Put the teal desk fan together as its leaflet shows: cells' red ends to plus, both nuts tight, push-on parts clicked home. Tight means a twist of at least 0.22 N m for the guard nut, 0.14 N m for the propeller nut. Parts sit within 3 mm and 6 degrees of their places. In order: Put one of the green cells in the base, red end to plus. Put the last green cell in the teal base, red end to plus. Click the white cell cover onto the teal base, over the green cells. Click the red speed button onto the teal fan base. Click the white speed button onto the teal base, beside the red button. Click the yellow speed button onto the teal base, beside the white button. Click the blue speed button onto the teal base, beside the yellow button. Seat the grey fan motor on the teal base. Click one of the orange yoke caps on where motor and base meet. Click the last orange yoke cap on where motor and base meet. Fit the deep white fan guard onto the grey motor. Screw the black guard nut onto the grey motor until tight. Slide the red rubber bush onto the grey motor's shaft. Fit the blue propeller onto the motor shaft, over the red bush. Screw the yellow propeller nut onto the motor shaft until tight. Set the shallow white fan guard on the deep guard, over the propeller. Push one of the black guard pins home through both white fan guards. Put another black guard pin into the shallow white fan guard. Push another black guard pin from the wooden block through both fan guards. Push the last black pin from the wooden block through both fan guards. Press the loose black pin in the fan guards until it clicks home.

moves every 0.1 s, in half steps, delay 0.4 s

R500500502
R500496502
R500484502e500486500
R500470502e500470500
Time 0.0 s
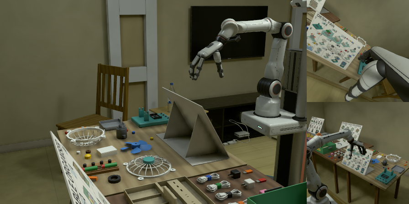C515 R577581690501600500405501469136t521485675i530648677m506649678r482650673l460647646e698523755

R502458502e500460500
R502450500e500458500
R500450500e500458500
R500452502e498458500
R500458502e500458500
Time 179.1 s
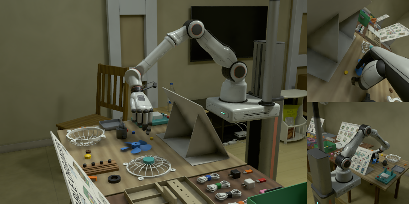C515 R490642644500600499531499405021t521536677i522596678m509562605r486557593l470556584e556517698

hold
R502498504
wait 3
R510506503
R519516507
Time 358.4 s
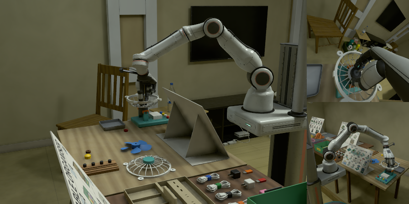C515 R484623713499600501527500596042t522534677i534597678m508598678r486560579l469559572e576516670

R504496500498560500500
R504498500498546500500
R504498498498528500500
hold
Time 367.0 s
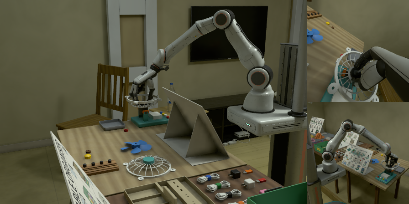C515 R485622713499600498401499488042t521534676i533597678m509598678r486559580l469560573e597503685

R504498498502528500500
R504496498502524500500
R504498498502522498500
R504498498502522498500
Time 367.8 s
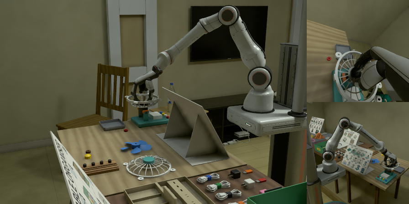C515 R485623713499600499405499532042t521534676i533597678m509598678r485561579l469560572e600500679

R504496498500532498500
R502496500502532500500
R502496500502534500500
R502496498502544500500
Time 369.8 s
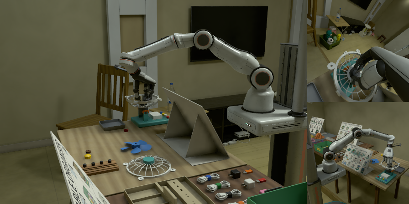C515 R484621713499600502572499569029t521543675i533592676m509595677r485561579l469560572e566529673

R502508500498516500500t501504500m499494499
Rt501505499i500498499m499494498
Rt501506499m499493498r500501499l500500499
Rm500493498r500501498
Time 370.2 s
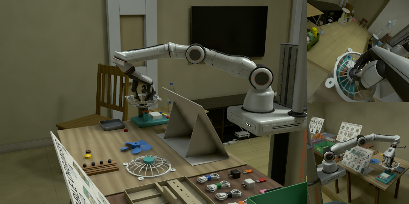C515 R484621713500600502594499535028t521544675i533591677m509595677r485560581l469559574e557548678

Rt501504499i500499500m500494498r500500499
Rt501497500i500504500m500500499r500499502l501499502
Rt500487501i500512501m500508500r500497509l501498504
Rt500482502i500515502m500511501r500497512l501498507
R504508500t500480503i500512501m500511501
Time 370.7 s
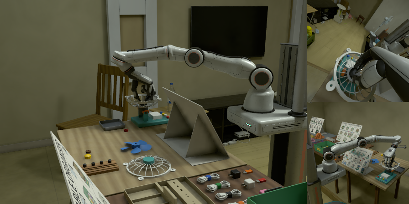C515 R484621713500600501595499531028t521544675i533591677m509595678r486561580l469559573e556553679

Rt500484502i500505500m500505500r500499504
Rt500496500r500500502l500500502
Rl500500502
R504496500500492500500t500502500l500500502
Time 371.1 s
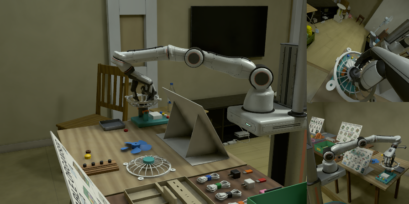C515 R484623713501600501595499532056t522529676i533606678m509605678r486557592l469556580e556553679

R504496500500476500500t500502500l501500502
R504496498500460500500l501500502
R502496498500446500500
R502496496502438500500l500499501
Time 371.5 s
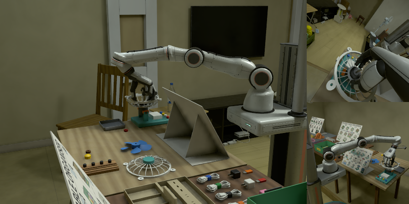C515 R484623713501600501595499532061t522524677i533607678m509607678r486557594l469556582e556553679

R502496496502432500500
R502494496502424502500
R504494498502418502500
R504494498502412500500
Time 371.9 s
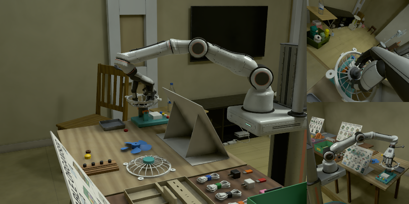C515 R484623713501600501575499566059t522526677i533607678m509607678r486557594l470556584e563535674

R504496496502408500500
R504496496500408500500
R504496498500410502500
R504496498500408502500
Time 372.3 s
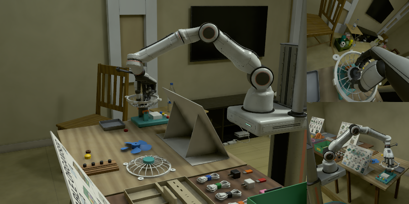C515 R484623713500600501532499595059t522526677i533607678m509607678r486557594l469555584e572520671

R504498498500408502500
R504496500500420502500
R506496500500438502500
R504496500500454504500
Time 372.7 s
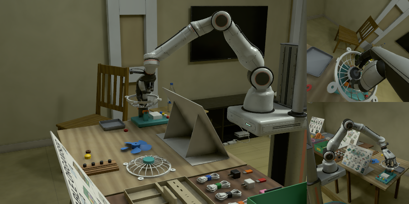C515 R484623713500600501464500593059t522526677i533607678m509607678r486557594l469555584e588506671

R504498500500464504500
R504498500498470502500
R502498502498474500500
R502498502500476500500
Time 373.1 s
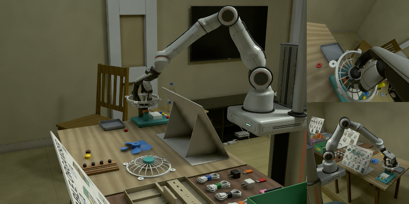C515 R485622712500600501421500561059t522526677i533607678m509607678r486557594l469555584e597500675

R502498502500476502500
R502498500500478502500
R502498502500478500500
R502498500498478500500
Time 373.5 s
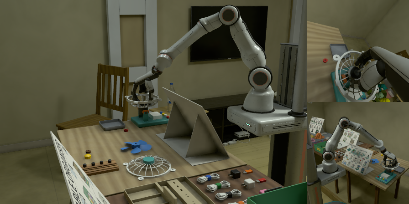C515 R485622713500600500409499542059t522526677i533607678m509607678r486557594l469555584e599500677

R502498500498476502500
R502498500498474502500
R502498500500472500500
R502498500500466500500
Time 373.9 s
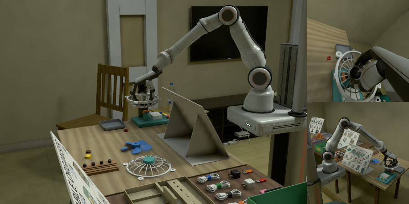C515 R485622713499600501403499526059t522526677i533607678m509607678r486557594l469555584e600500679

R502498500498458500500
R502498500498454500500
R502498500498452502500
R502498500498438500500
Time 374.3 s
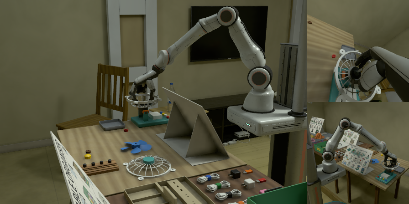C515 R485622713499600501400499506059t522526677i533607678m509607678r486557594l469555584e599501682

R502498502498420500500
R502500502498412498500
R504502502498412498500
R504500500498414496500
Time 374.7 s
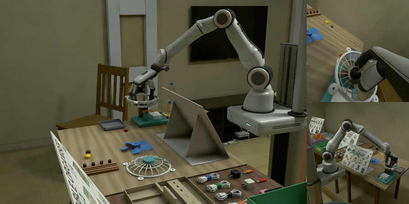C515 R485622713499600500405499470059t522526677i533607678m509607678r486557594l469555584e596504686

R504500502498416496500
R502500502498420496500
R502502500498436496500
R504500498500454494500
